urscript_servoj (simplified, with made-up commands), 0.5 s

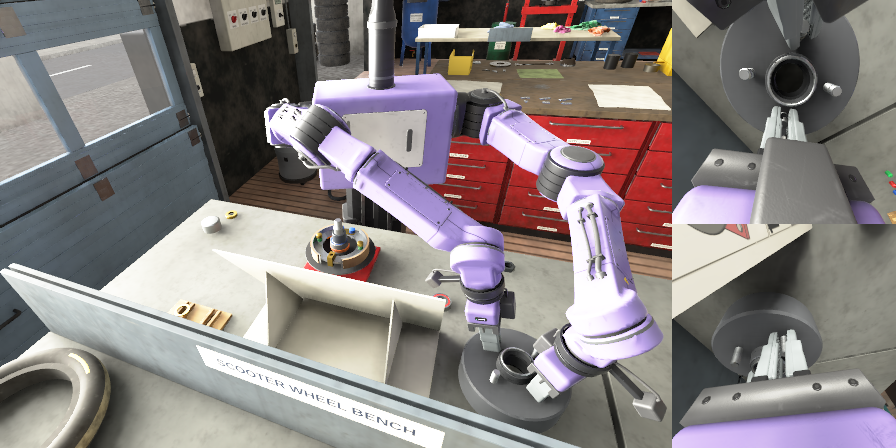R joints 110 -17 46 59 -25 -55 4, 550 163 93, 11 26 -96, -90 43 1, 11. L joints 85 22 90 45 -50 -111 -95, 644 211 91, -14 -7 -99, -43 90 0, 11. Torso joints 820. Base. Camera 951 -90 672, -81 -4 -59, 0 100 -7
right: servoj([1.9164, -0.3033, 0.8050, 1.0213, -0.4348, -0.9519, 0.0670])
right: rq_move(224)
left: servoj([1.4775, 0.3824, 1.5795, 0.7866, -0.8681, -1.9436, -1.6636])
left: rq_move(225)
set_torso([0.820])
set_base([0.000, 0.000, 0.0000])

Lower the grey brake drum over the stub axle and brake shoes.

right: servoj([2.1634, -0.1380, 0.9514, 1.3302, -0.4219, -1.0102, 0.0523])
right: rq_move(255)
left: servoj([1.6554, 0.6438, 1.5485, 1.2615, -0.6816, -2.0568, -1.2355])
left: rq_move(255)
set_torso([0.822])
set_base([0.000, 0.000, 0.0003])
